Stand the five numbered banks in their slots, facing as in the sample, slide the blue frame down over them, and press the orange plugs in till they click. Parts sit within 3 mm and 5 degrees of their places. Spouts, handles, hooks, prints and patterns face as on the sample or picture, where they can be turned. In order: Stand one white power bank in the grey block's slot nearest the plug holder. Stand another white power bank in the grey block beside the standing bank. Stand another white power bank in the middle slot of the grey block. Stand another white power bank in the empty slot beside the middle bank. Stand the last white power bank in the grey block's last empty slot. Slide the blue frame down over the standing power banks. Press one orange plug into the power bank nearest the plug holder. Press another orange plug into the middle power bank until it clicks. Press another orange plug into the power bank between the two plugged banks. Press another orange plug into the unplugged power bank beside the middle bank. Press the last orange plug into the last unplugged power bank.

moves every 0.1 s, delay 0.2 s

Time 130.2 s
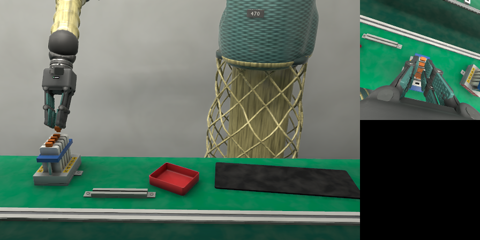C522 R413587458500582442400500499017e396499604

hold
hold
hold
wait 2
R500502505
R499505510
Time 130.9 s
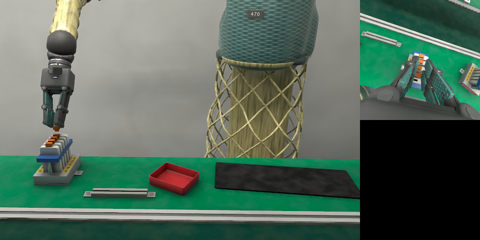C522 R412587459500582443400500499017e397500605

R499508510
R500510506
R501510501
R501509499
R501511500
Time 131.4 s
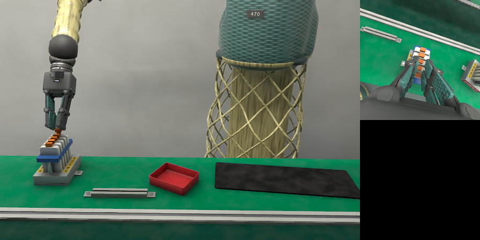C522 R412592462500582442400500499017e397500607

R501511501
R500508501
R500504500501500499500
hold
hold
